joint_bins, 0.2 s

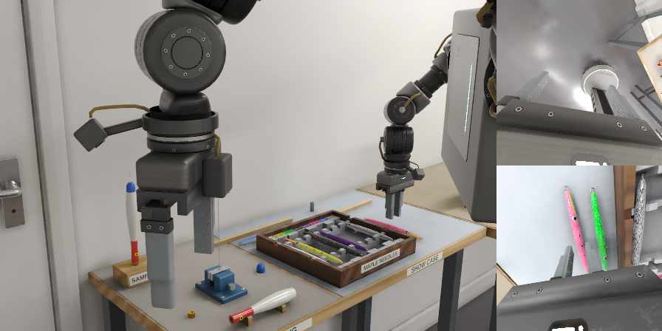R joints 70 100 -116 111 -46 -11 133, 190 -604 53, 0 0 -100, 61 79 0, 23. L joints -31 136 22 120 -54 24 149, 436 410 337, 0 0 -100, 0 -100 0, 110. Torso joints 799. Camera 266 880 571, 21 -94 -26, -98 -22 0

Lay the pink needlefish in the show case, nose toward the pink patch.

127 126 125 127 132 127 128 54 128 128 128 128 128 128 128 255 128
